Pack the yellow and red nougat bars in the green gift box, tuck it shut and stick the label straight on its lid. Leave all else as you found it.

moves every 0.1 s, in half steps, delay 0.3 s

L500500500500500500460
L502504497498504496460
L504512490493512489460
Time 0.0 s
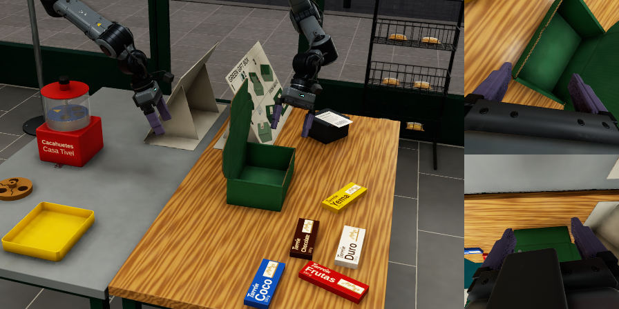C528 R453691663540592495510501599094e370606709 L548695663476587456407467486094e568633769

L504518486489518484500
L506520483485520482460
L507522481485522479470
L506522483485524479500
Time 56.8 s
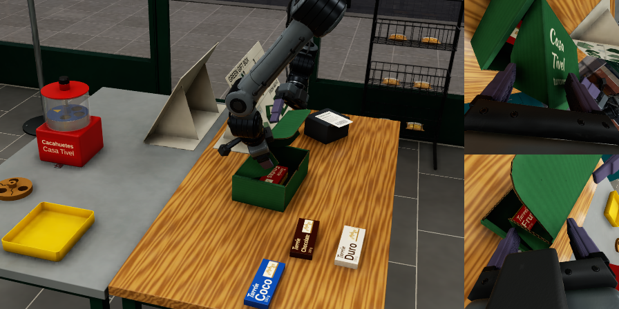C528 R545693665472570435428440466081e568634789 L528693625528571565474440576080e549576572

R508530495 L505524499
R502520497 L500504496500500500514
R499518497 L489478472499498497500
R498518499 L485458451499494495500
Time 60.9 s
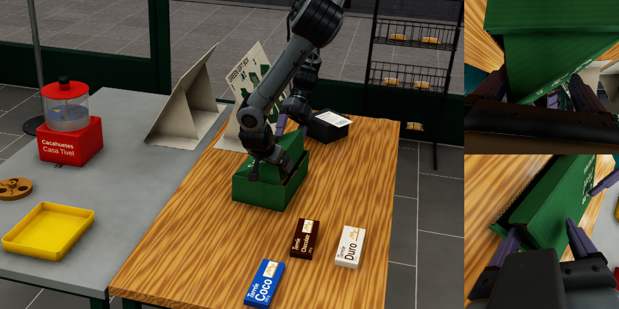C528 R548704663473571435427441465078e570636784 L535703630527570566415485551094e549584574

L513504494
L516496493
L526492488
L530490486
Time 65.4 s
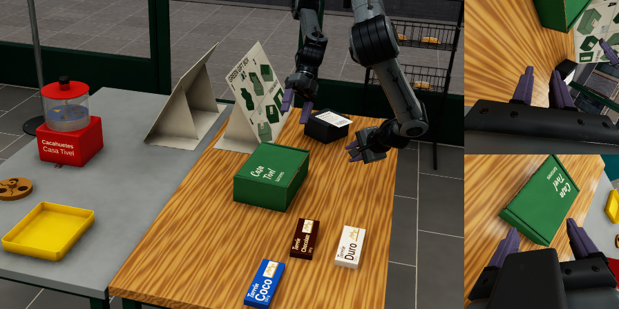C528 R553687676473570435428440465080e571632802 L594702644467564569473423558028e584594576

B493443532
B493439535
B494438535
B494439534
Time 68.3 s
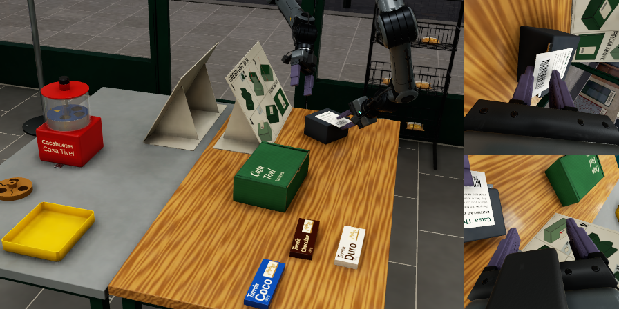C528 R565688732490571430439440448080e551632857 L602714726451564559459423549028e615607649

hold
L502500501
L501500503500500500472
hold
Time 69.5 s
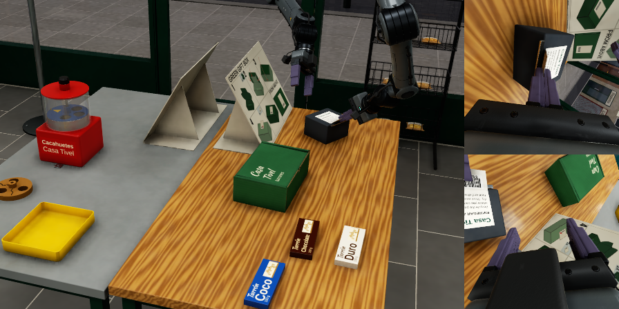C528 R565687732490571430439440448080e551632857 L601711726451564559459423550000e615604647

L491450511
L489452514
L489446514e495472481
L486440508e495464478
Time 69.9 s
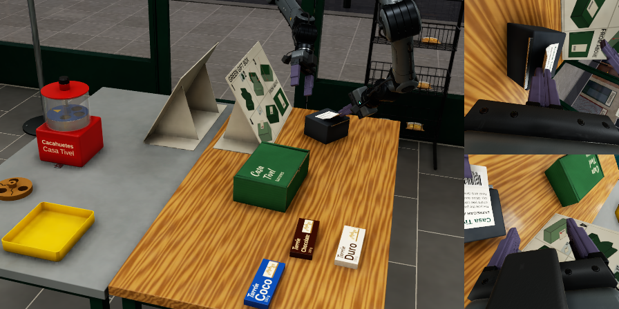C528 R565687732490571430439440448080e551632857 L600704727451564559459423550000e615601644

L476446485500496500500
L463458461500492500500
L450476436502488501500
L440490419502484501500
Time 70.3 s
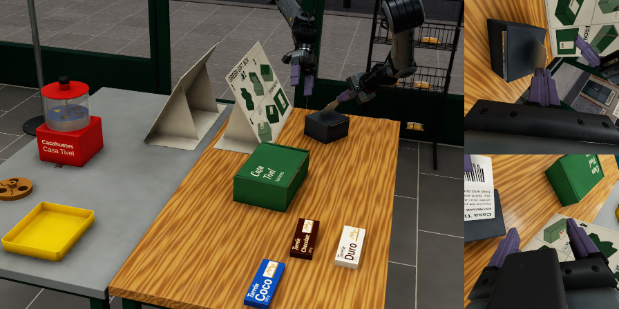C528 R565687732490571430439440448080e551632857 L597692729451564559459424550000e615594640

L437498412500484500500
L438498410500484500500
L435498411500484500500
L436498409500484500500
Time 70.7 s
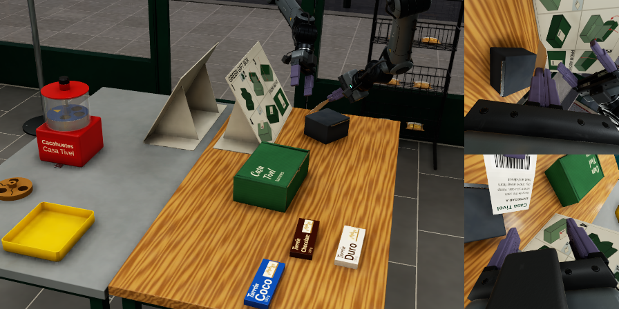C528 R565687732490571430439440448080e551632857 L584688711445564553453424545000e615580633

L436498409500484500500
L438498410500484500500
L437498412500484500500
L436498409499484502500
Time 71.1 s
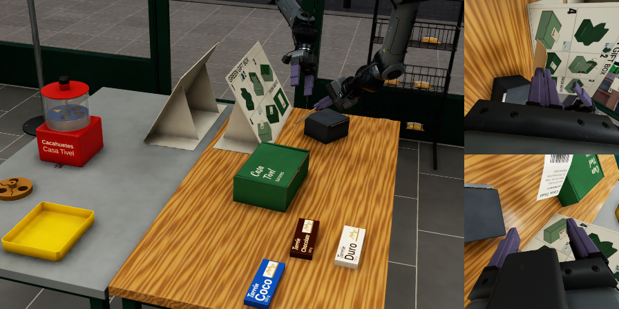C528 R565687732490571430439440448080e551632857 L572687693439564547449423539000e616574632

L438498410500484500500
L438498410500484500500
L438498410498484499500
L438498413498484499500
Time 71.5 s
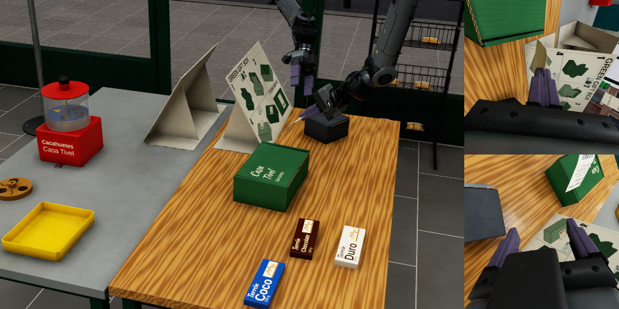C528 R565687732490571430439440448080e551632857 L558687673434564539445423533000e615569631

L449498427500488500500
L461500445500490500500
L479500469
hold
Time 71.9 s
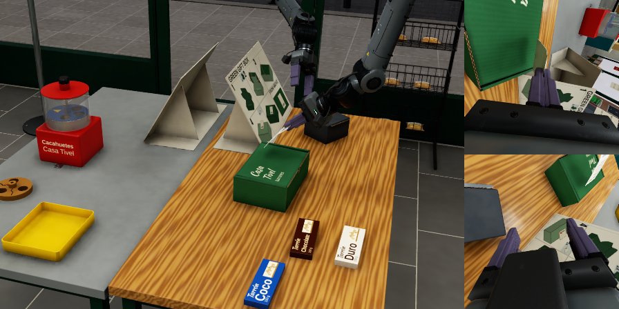C528 R565687732490571430439440448080e551632857 L544686654430564531441423526000e614568630

hold
hold
hold
L497520505
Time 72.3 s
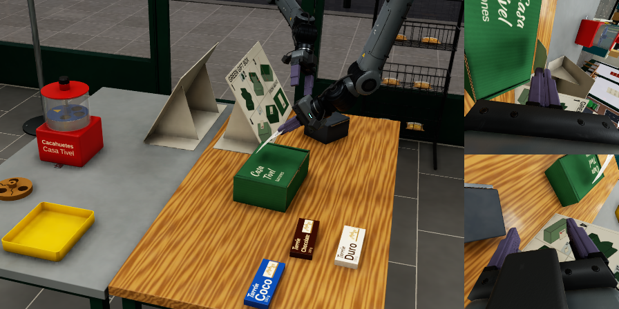C528 R565687732490571430439440448080e551632857 L540686648429564529440424524000e613568630

L493540507
L496542507e474538505
L505532499e481528505
L512526491
L520526491
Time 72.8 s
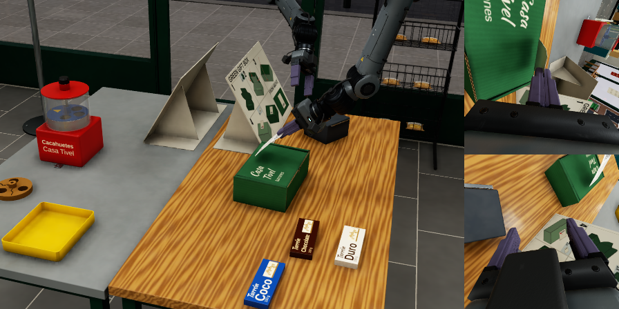C528 R565687732490571430439440448080e551632857 L540691649429564529440424524000e611572631

L518526494
L516528493
L514530497
L511530497
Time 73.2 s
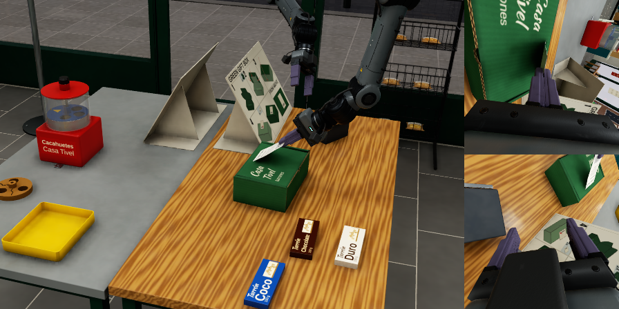C528 R565687732490571430439440448080e551632857 L542697648429564529440424524000e608578632

L507530497
L505530496
L503520499
L502506501500500500516
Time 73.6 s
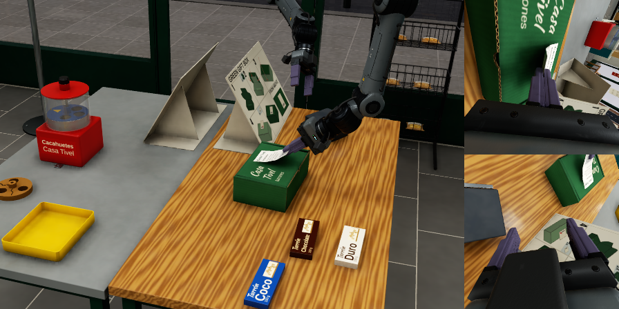C528 R565687732490571430439440448080e551632857 L545704647429564529440424524000e607584634

hold
hold
hold
hold
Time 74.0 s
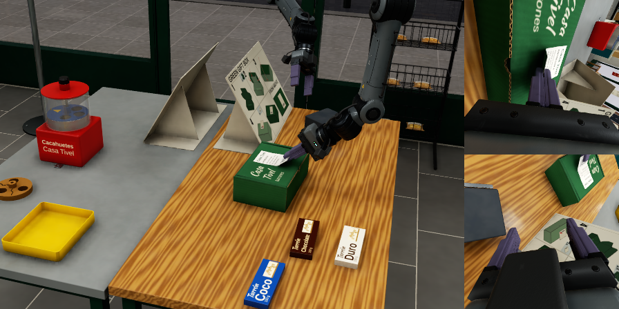C528 R565687732490571430439440448080e551632857 L546708647429564529440423524000e606588635

hold
L501500498
L513498494
L525498490
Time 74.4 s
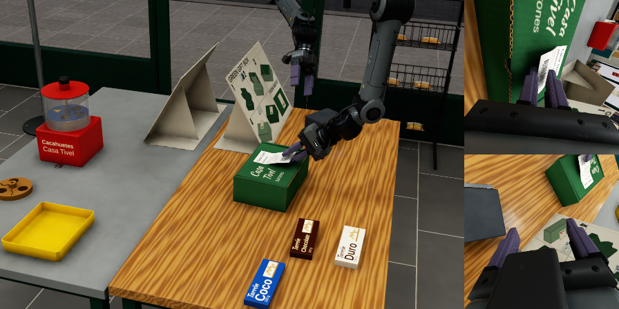C528 R565687732490571430439440448080e551632857 L546708647429564529440423524016e606588635

L537498485
L541494483
L537488485
L528482489
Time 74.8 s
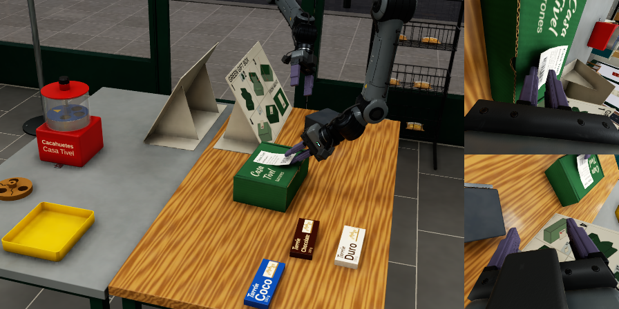C528 R565687732490571430439440448080e551632857 L550707645429564529440424524016e608587635

L515476495
L503474499
L498482499
hold
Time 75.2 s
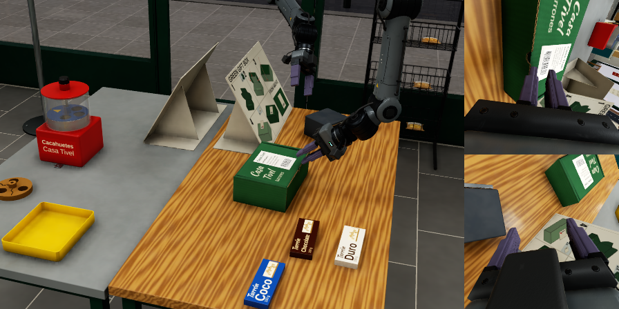C528 R565687732490571430439440448080e551632857 L557705642429565529440424524016e610585634

hold
hold
L479506508496500491484
L459514517493500484500
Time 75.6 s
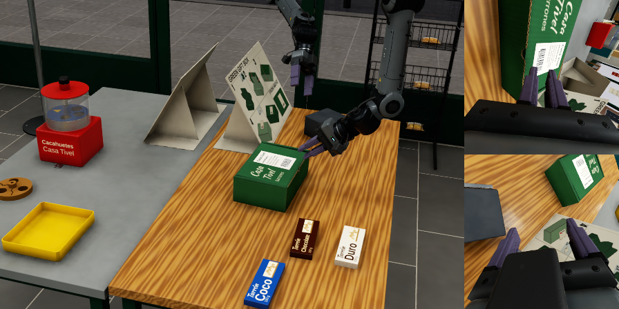C528 R565688732490571430439440448080e551632857 L557701642429564529440424524016e611581633

L451516519495500490500
L460520520
L473524514
L482526506
